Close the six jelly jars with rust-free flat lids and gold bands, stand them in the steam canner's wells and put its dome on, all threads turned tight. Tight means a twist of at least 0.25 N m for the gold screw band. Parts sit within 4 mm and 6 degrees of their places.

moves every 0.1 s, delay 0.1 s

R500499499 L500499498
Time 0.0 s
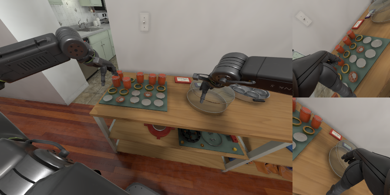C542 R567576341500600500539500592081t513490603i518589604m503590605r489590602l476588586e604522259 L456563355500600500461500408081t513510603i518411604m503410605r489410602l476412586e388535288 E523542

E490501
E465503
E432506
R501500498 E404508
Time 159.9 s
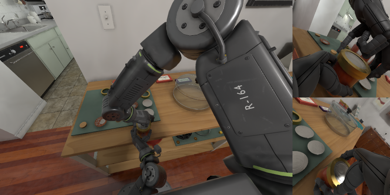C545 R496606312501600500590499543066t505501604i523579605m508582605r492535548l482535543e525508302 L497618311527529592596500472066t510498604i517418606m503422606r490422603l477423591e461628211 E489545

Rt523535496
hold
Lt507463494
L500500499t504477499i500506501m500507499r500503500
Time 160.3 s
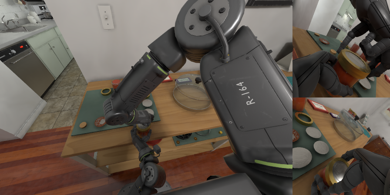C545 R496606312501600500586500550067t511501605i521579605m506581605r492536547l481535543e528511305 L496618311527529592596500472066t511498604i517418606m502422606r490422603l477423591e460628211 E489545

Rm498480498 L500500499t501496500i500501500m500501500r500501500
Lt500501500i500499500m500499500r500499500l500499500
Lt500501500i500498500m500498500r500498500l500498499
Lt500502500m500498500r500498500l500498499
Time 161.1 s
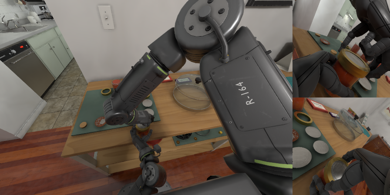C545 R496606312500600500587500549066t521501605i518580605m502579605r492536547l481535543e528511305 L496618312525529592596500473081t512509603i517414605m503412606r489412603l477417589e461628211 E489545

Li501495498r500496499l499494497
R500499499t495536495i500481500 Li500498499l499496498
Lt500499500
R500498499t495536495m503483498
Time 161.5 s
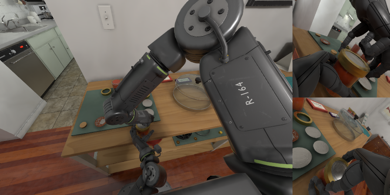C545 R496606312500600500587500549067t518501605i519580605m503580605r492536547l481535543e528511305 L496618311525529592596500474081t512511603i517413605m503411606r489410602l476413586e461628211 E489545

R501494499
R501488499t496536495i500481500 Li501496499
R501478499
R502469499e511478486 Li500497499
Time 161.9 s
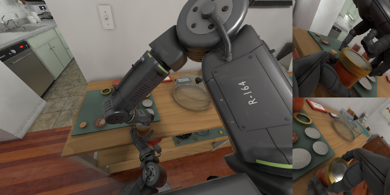C545 R496603312500600500587500549067t512501605i521580605m505581605r492536547l481535543e530509304 L496618311525529592596500474081t512510603i518412605m503411606r489410602l476412586e461628211 E489545

R506458503500498500500e515468477 L500499499
R513452508500495500500e520459467 L498498500
R523449515500492500500e528456461 L493496502500499500500e493502507
R535451522500488500500t503536496m500481498e541462465 L484494505500498500500e492502505
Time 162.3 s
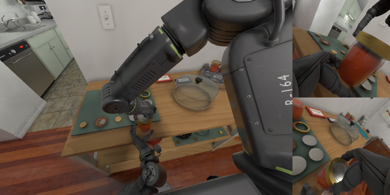C545 R501586316500600500584500554067t511501605i521579605m505581605r492536547l481535543e536496295 L495617312525529592597500474081t512510603i517411604m503411606r489410602l476412586e460628212 E489545

R545455529500485500500e557474475 L471490509500497500500e491502503
R553460534500483500500e569486483 L457487514500495500500
R557464537501481500500e576496486 L443486518500494500500
R559468539501479499500 L434486520500492500500
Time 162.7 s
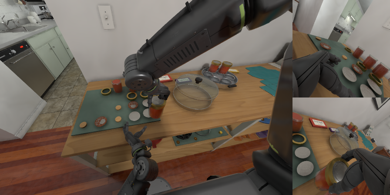C545 R516574327499600499573501568067t512500605i521579605m505581605r492536547l481535543e559489287 L482614316521529593598500478081t512510603i517411604m503411606r489410602l476412586e456629213 E489545

R560471539501478499500t504536496i497482500 L428487520500491500500
R561473540501477499500 L426488520500490500500
R562475540501476499500e581537490 L426489520501489501500e474501518
R562477541501476499500e579551493 L426490520501488501500e473501520
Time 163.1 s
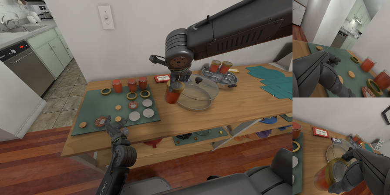C545 R537564341499600499551501586067t513500605i520579605m505581605r492536547l481535543e587496283 L457610324511529595599500489081t512510603i517411604m503411606r489410602l476412586e447630218 E489545

R563479542501476499500e573564497 L425491520500488501500e473500522
R564481542501476499500e561568497 L424493520500488500500e474498523
R565482542501476499500e547563497 L424493520500488500500e474497523
R566484542501477499500 L424494520500488500500e473495524
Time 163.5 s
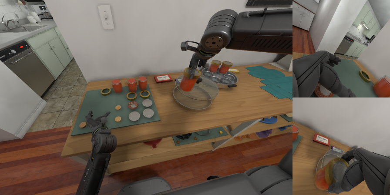C545 R561557357499600499520501598067t514500605i520579605m505581605r492536547l481535543e609518281 L427607332497529596600500503081t512510603i517411604m503411606r489410602l476412586e437629225 E489545

R566486542501477499500e520539499 L424495520500488500500e473493525
R565489542502477499500e511528503 L424496521500489500500e473492526
R565493543502478500500e503518508 L424497522500490500500e473490526
R565498543501479500500e495509514 L427499521500491500500e474489525
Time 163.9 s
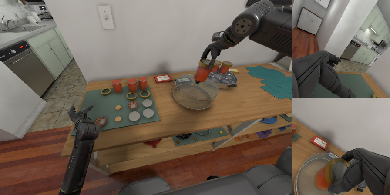C545 R584555373499600499493501600067t514500605i520579605m505581605r492536547l481535543e614529282 L401606340485529595599501515081t512510603i517411604m503411606r489410602l476412586e427627233 E489545

R563504542501481500500e488504522 L435501519500492500500e477488523
R558511538502483499500e483505528 L446502516500493499500e482490520
R550518533502485499500e480508531 L460503512500495499500e487492516
R539522526502488499500e479511530 L474503508
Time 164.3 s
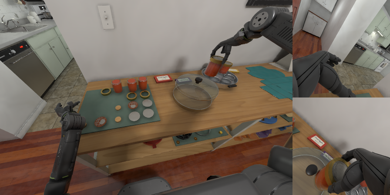C545 R603560386499600499472501596067t514500605i520579605m505581605r492536547l481535543e609531290 L384607345479529593598500522081t512510603i517411604m503411606r489410602l476412586e420623239 E489545

R525521517501492499500e482509524 L486502504500498500500
R513515509501495499500e488507516
R505507503t501536495
hold
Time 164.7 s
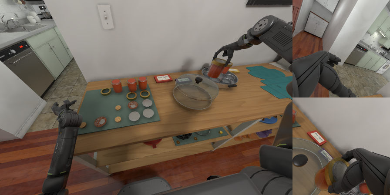C545 R609565389500600500466500594067t513500605i520579605m505581605r492536547l481535543e605533296 L381607346478529593597500523081t512510603i517411604m503411606r489410602l476412586e419623241 E489545

R499498499
hold
hold
hold
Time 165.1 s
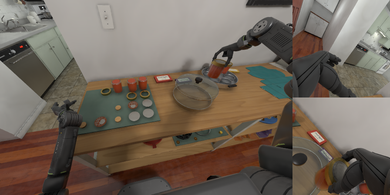C545 R609565389500600500466500594067t513500605i520579605m505581605r492536547l481535543e605533296 L381607346478529593597500523081t512510603i517411604m503411606r489410602l476412586e419623241 E489545

hold
R498497498
R497496497 L499500498
hold
hold
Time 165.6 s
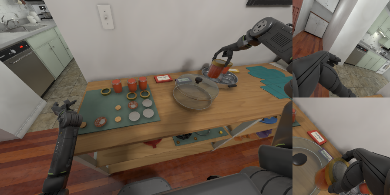C545 R608565389500600500466500594067t513500605i520579605m505581605r492536547l481535543e605533296 L381607346478529593597500523081t512510603i517411604m503411606r489410602l476412586e419623241 E489545

R498497497
hold
hold
hold
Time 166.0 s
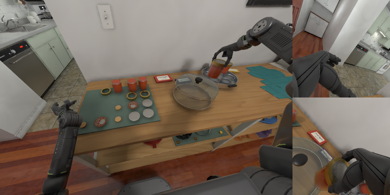C545 R608565389500600500466500594067t513500605i520579605m505581605r492536547l481535543e606533296 L381607346478529593597500523081t512510603i517411604m503411606r489410602l476412586e419623241 E489545

Rt500536495i499481500
hold
B501496500
B503487500
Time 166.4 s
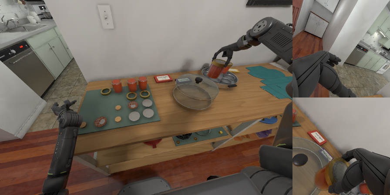C545 R608565389500600500466500594067t512501605i521579605m505581605r492536547l481535543e606533296 L381607346478529593597500523081t512510603i517411604m503411606r489410602l476412586e420623241 E489545

B506476500
B508465499
Rt503536496 B510455499
B512448500
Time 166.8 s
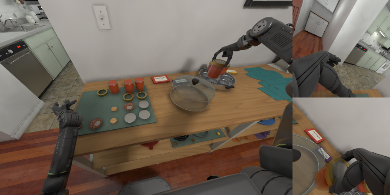C545 R608565389500600500466500594067t512500605i521579605m505581605r492536547l481535543e606533296 L382607346478529593597500523081t512510603i517411604m503411606r489410602l476412586e420623241 E489545

B513443500
B514439499
B514438499
B514440499
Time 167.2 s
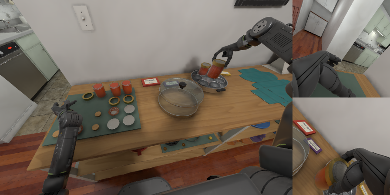C545 R608565389500600500466500594067t512500605i521579605m505581605r492536547l481535543e609533297 L382607346478529593597500523081t512510603i517411604m503411606r489410602l476412586e423623242 E489545

B513444499
B512449499
L497500498 B510457500
B508467500
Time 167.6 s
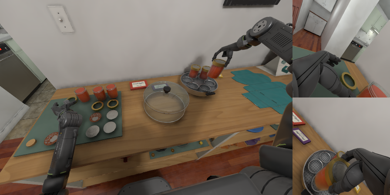C545 R608565389500600500466500594067t512500605i521579605m505581605r492536547l481535543e607533296 L381607346478529593597500523081t512510603i517411604m503411606r489410602l476412586e420623241 E489545

B505478500
Rt504536496i497482500 B502489500
hold
hold
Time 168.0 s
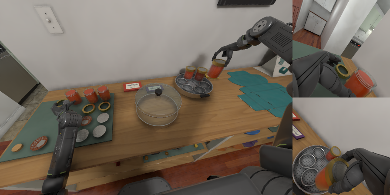C545 R607565389500600500466500594067t513500605i520579605m505581605r492536547l481535543e605533295 L380607345478529593597500523081t512510603i517411604m503411606r489410602l476412586e418623240 E489545

hold
hold
hold
hold
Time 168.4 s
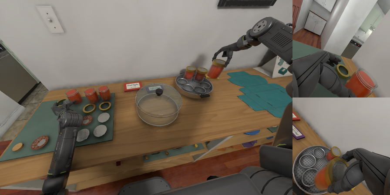C545 R608565389500600500466500594067t514500605i520579605m505580605r492536547l481535543e606533296 L381607346478529593597500523081t512510603i517411604m503411606r489410602l476412586e419623241 E489545

R498496498
Rt501536495
hold
hold
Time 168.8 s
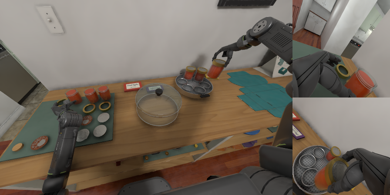C545 R608565389500600500466500594067t514500605i520579605m505581605r492536547l481535543e605533296 L381607346478529593597500523081t512510603i517411604m503411606r489410602l476412586e419623241 E489545

hold
Rt500536495
hold
hold
R499499499500502500500
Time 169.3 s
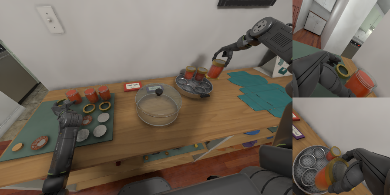C545 R608565389500600500466500594067t513500605i520579605m505581605r492536547l481535543e605533296 L381607346478529593597500523081t512510603i517411604m503411606r489410602l476412586e419623241 E489545

R500503501500505500500
R502509505500512500500
R504516510500520500500
R506523514501528500500
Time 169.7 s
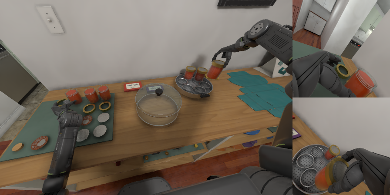C545 R609569391500600499478501598067t513500605i520579605m505581605r492536547l481535543e605534296 L381607346478529593597500523081t512510603i517411604m503411606r489410602l476412586e419623241 E489545

R508528517501535499500e494510510
R508530518501540499500e490513515
R508531520501542499500
R508530519501540499500
